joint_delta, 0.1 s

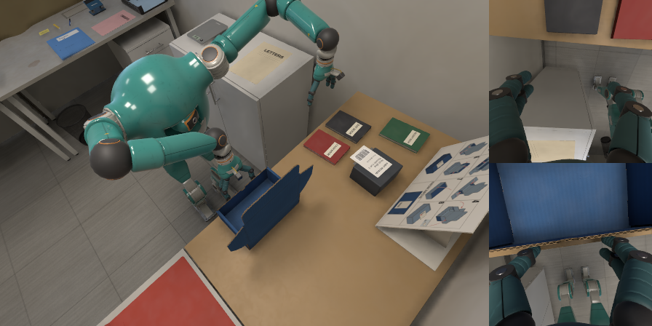R joints 144 40 -111 116 -93 61 21, 468 -9 846, 33 -3 -94, -10 -99 -1, 92, tips 0 -55 145, 12 54 147, -12 54 147. L joints 103 115 -78 105 -74 84 -74, 413 498 906, 0 0 -100, 3 -100 0, 117, tips 0 68 146, 12 -66 147, -12 -66 147. Torso joints 371. Base. Camera 877 -209 1678, -48 28 -83, 67 73 -14

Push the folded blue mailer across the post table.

R500500500500500500500501t500500500i500500500m500500500 L500500500500500500500501t500500500i500500500m500501500 B508500500
